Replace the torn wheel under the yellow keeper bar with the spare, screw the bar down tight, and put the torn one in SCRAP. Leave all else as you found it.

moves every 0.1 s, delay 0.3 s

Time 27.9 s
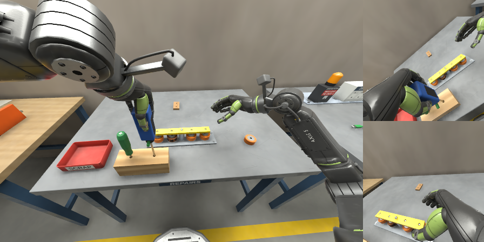C541 R538574351426567495493500600073t515503625i521591626m504591625r488592622l472593608e615585279 L477553313502600498503498400036t515479624i521428626m504428625r487428622l472432609e401508276 E496541

L499521499
L499518499e500504503
L500513498
L500507498
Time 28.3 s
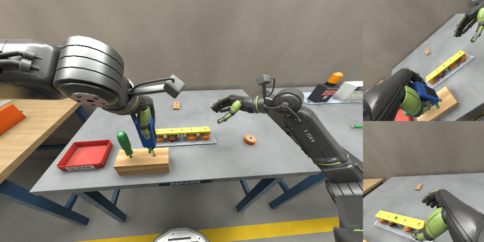C541 R538574351426567495493500600073t515503625i521591626m504591625r488592622l472593608e615585279 L477562313502600498503498400036t515479624i521428626m504428625r487428622l472432609e400511278 E496541

L499503499
L499501499
hold
hold
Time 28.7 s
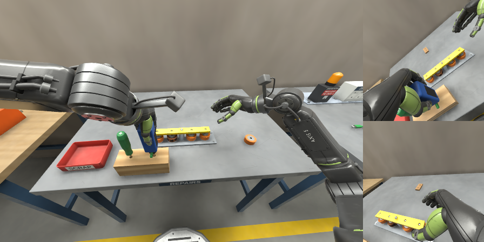C541 R538574351426567495493500600073t515503625i521591626m504591625r488592622l472593608e615585279 L477567313502600498503498400036t515479624i521428626m504428625r487428622l472432609e400512280 E496541

L499498499
hold
Lt503465488i499520494r501505499
hold
L499499499t501478494i500512497m500507498r501503499
Lt500496500i501502500m500501500r500501500
